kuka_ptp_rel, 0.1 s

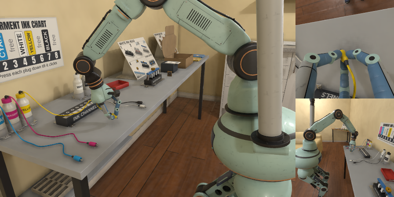R joints -17 41 88 -17 60 -25, 463 92 41, -20 -28 -94, 57 74 -35, 9, tips 0 -15 144, 10 5 145, -10 5 145. Torso joints 247. Base. Camera -29 779 431, 40 -84 -36, -91 -42 -2

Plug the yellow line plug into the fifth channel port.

GRIP(14.4)
